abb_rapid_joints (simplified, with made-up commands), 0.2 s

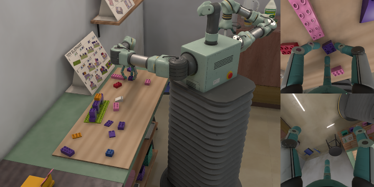R joints 122 91 -88 130 -133 154 91, 261 -429 238, 0 0 -100, 37 93 0, 142, tips 0 -82 147, 71 41 147, -71 41 147. L joints 88 22 -97 76 -120 98 -30, 579 119 38, 0 0 -100, 58 -81 0, 45, tips 0 30 146, 27 -15 146, -27 -15 147. Torso joints 348. Base. Camera -963 1225 1056, 68 -52 -52, -62 -78 -3
T_ROB_R: MoveAbsJ [121.5,90.5,-87.6,130.4,-132.5,154.2,91.4], v10, fine, tool0;
T_ROB_R: g_MoveTo 142.1;
T_ROB_R: Set_thumb [0.0,-81.8,146.7];
T_ROB_R: Set_index [70.7,40.8,146.7];
T_ROB_R: Set_middle [-70.7,40.8,146.7];
T_ROB_L: MoveAbsJ [87.9,21.9,-97.0,76.0,-120.4,98.4,-30.3], v10, fine, tool0;
T_ROB_L: g_MoveTo 45.2;
T_ROB_L: Set_thumb [0.0,30.4,146.2];
T_ROB_L: Set_index [26.5,-15.1,146.3];
T_ROB_L: Set_middle [-26.8,-15.2,146.8];
Set_torso [347.7];
Set_base [0.0,0.0,0.0];

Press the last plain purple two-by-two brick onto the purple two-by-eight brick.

T_ROB_R: MoveAbsJ [121.5,90.6,-87.6,130.4,-132.6,154.2,91.4], v10, fine, tool0;
T_ROB_L: MoveAbsJ [87.3,20.2,-97.1,73.8,-120.4,97.9,-30.7], v50, fine, tool0;
T_ROB_L: g_MoveTo 45.1;
T_ROB_L: Set_thumb [0.0,30.1,146.2];
T_ROB_L: Set_index [26.9,-15.3,146.4];
T_ROB_L: Set_middle [-26.6,-15.2,146.9];
Set_base [-0.1,0.0,0.0];
